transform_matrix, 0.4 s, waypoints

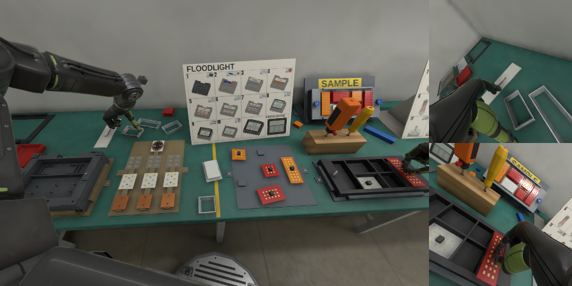R 515 -537 59, -3 7 -100, 97 25 -1, 0, tips 16 36 124, 17 58 125, 6 45 63, -10 43 56, -22 42 51. L 511 473 50, -1 0 -100, 0 -100 0, 96, tips 15 10 124, 23 -103 125, 6 -104 125, -10 -40 66, -21 -39 60. Base. Head 12 48. Camera 99 15 507, 65 14 -74, 21 -98 0
right matrix: -0.253 0.967 -0.027 0.515 0.965 0.255 0.066 -0.537 0.071 -0.009 -0.997 0.059; gripper: 0.000; thumb: 0.016 0.036 0.124; index: 0.017 0.058 0.125; middle: 0.006 0.045 0.063; ring: -0.010 0.043 0.056; little: -0.022 0.042 0.051
left matrix: 1.000 -0.004 -0.010 0.511 -0.004 -1.000 0.000 0.473 -0.010 0.000 -1.000 0.050; gripper: 0.096; thumb: 0.015 0.010 0.124; index: 0.023 -0.103 0.125; middle: 0.006 -0.104 0.125; ring: -0.010 -0.040 0.066; little: -0.021 -0.039 0.060
base: 0.000 0.000 0.000
head: 0.210 0.839

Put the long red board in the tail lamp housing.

right matrix: -0.246 0.969 -0.017 0.518 0.967 0.246 0.060 -0.538 0.062 -0.001 -0.998 0.057; thumb: 0.017 0.046 0.121; index: 0.018 0.048 0.121; middle: 0.006 0.045 0.062; little: -0.021 0.042 0.051
left matrix: 1.000 -0.004 -0.010 0.511 -0.004 -1.000 0.000 0.474 -0.010 0.000 -1.000 0.050; index: 0.024 -0.104 0.125; ring: -0.010 -0.040 0.065; little: -0.021 -0.039 0.059
